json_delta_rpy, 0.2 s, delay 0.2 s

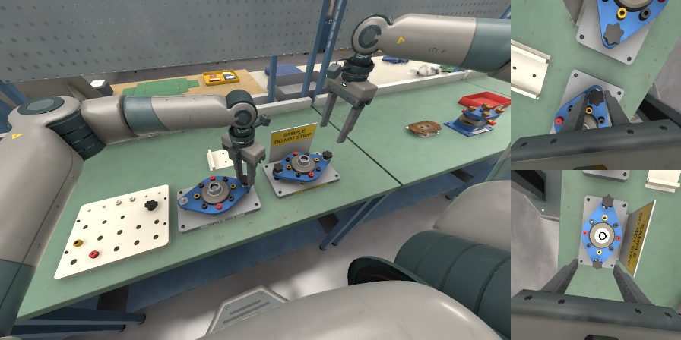R 500 -430 193, 0 0 -100, 100 0 0, 84. L 493 -117 71, 0 0 -100, -85 -52 0, 41. Base. Camera 130 -29 529, 63 -22 -74, -33 -95 0

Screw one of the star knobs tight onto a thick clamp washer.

{"left": {"position": {"x": 0.1, "y": -0.3, "z": -0.1}, "rotation": {"roll": -0.2, "pitch": 0.1, "yaw": 1.0}, "grip": 0.39}}
